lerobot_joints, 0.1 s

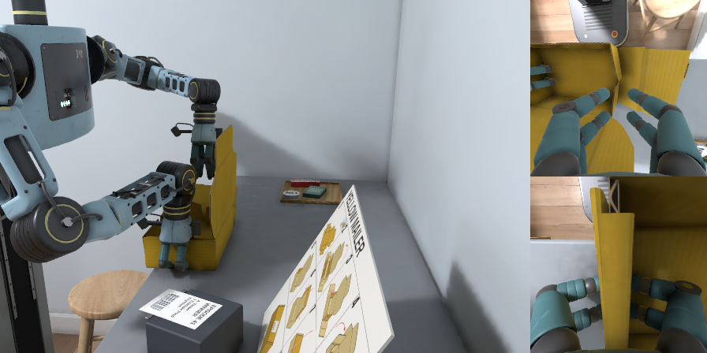R joints 23 15 -64 100 29 -97 -22, 323 -8 -5, -2 0 -100, 4 100 0, 3, tips 19 -10 107, 19 9 106, -19 9 105, -19 -11 105. L joints 22 79 -37 132 79 -79 -46, 342 260 149, 0 -17 -99, 5 99 -17, 23, tips 18 20 131, 19 -20 131, -19 -20 131, -19 20 131. Torso joints 742. Base. Camera 563 -948 501, -4 96 -28, 100 5 0
{"right_j1.pos": 23.3, "right_j2.pos": 14.7, "right_j3.pos": -64.4, "right_j4.pos": 100.0, "right_j5.pos": 28.5, "right_j6.pos": -97.1, "right_j7.pos": -22.0, "right_grip.pos": 3, "right_thumb_x.pos": 18.5, "right_thumb_y.pos": -10.5, "right_thumb_z.pos": 106.5, "right_index_x.pos": 18.6, "right_index_y.pos": 9.1, "right_index_z.pos": 105.6, "right_middle_x.pos": -18.6, "right_middle_y.pos": 8.9, "right_middle_z.pos": 105.5, "right_ring_x.pos": -18.6, "right_ring_y.pos": -10.5, "right_ring_z.pos": 105.3, "left_j1.pos": 22.1, "left_j2.pos": 79.1, "left_j3.pos": -36.9, "left_j4.pos": 132.0, "left_j5.pos": 79.1, "left_j6.pos": -79.0, "left_j7.pos": -45.5, "left_grip.pos": 21, "left_thumb_x.pos": 18.5, "left_thumb_y.pos": 19.6, "left_thumb_z.pos": 131.2, "left_index_x.pos": 18.6, "left_index_y.pos": -19.7, "left_index_z.pos": 130.9, "left_middle_x.pos": -18.6, "left_middle_y.pos": -19.8, "left_middle_z.pos": 131.4, "left_ring_x.pos": -18.6, "left_ring_y.pos": 19.7, "left_ring_z.pos": 131.3, "t1.pos": 742.2, "forward.pos": 0.0, "left.pos": 0.0, "turn_left.pos": 0.0}

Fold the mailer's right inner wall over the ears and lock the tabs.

{"right_j1.pos": 23.1, "right_j2.pos": 14.5, "right_j3.pos": -64.6, "right_j4.pos": 99.3, "right_j5.pos": 28.5, "right_j6.pos": -96.7, "right_j7.pos": -22.1, "right_grip.pos": 0, "right_thumb_x.pos": 18.5, "right_thumb_y.pos": -3.4, "right_thumb_z.pos": 101.2, "right_index_x.pos": 18.6, "right_index_y.pos": -1.1, "right_index_z.pos": 96.7, "right_middle_x.pos": -18.6, "right_middle_y.pos": -1.3, "right_middle_z.pos": 97.4, "right_ring_x.pos": -18.6, "right_ring_y.pos": 0.1, "right_ring_z.pos": 97.2, "left_j1.pos": 22.1, "left_j2.pos": 79.4, "left_j3.pos": -36.6, "left_j4.pos": 131.6, "left_j5.pos": 80.1, "left_j6.pos": -78.8, "left_j7.pos": -46.1, "left_grip.pos": 21, "left_thumb_x.pos": 18.4, "left_thumb_y.pos": 19.9, "left_thumb_z.pos": 131.3, "left_index_x.pos": 18.6, "left_index_y.pos": -20.1, "left_index_z.pos": 131.1, "left_middle_x.pos": -18.6, "left_middle_y.pos": -19.7, "left_middle_z.pos": 131.5, "left_ring_x.pos": -18.6, "left_ring_y.pos": 20.1, "left_ring_z.pos": 131.4, "t1.pos": 741.8, "forward.pos": -0.1, "left.pos": 0.0, "turn_left.pos": 0.0}
